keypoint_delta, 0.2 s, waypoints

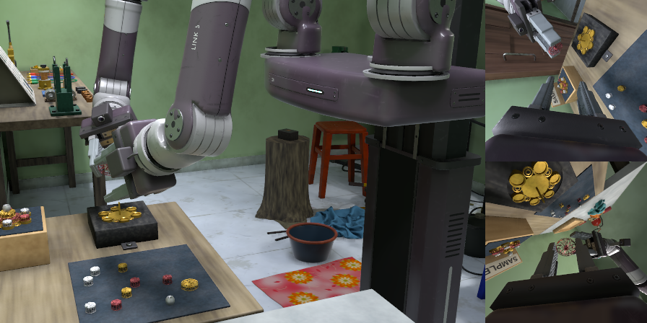R -222 246 871, 17 38 -91, 95 -31 4, 36. L -193 238 761, -63 47 62, 30 88 -37, 46. Base. Camera 1180, 0 27 96, 100 0 0

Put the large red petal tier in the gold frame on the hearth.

R513491497477525519469533505 L509491500492513464491530476 B500500500
